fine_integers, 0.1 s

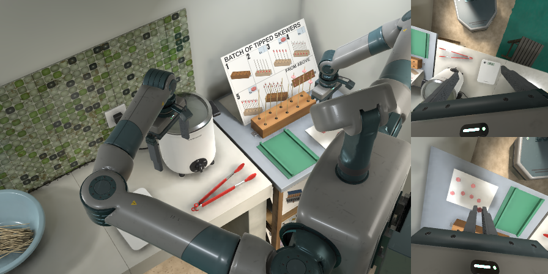R 345 -669 103, 0 -1 -100, 22 98 -1, 15. L 577 -38 411, 0 0 -100, 0 100 0, 128. Base. Camera -92 690 1518, 41 -54 -74, -85 -53 -8
34536,-66918,10311,3440,31217,-87,1456,57706,-3753,41076,3,-31398,-39,12800,0,0,0

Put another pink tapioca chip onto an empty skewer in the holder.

38395,-68506,16361,1916,31297,-103,1013,57714,-3759,41073,2,-31398,-19,12800,1,1,-2
